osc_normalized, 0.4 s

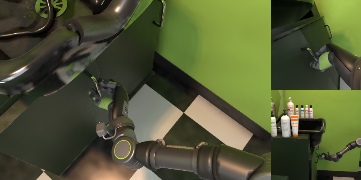R 747 -84 558, 93 13 -34, 13 -99 0, 17, tips 17 32 113, 25 66 113, 6 64 114, -11 64 111, -28 72 99. Camera 472 80 1259, 25 -30 -92, -76 -64 0

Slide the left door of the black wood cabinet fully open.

[0.002, -0.111, -0.001, 0.000, 0.000, 0.000, 1.00, 0.000, 0.031, 0.000, 0.002, -0.050, -0.013, 0.000, -0.004, 0.002, 0.000, -0.041, 0.001, 0.000, 0.033, 0.000]
